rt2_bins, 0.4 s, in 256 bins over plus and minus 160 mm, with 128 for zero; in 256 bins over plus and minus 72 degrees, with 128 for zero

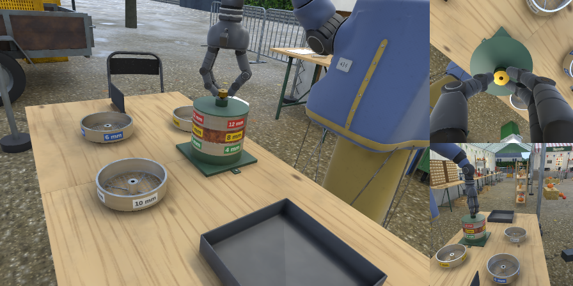R 655 -38 219, -1 0 -100, 74 -67 0, 21, tips 0 -25 175, 15 18 177, -15 18 177. Camera 1049 622 445, -45 -76 -46, -88 46 9

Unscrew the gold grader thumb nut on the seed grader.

0 129 128 128 129 128 155 209 128 108 135 128 145 134 128 145 134
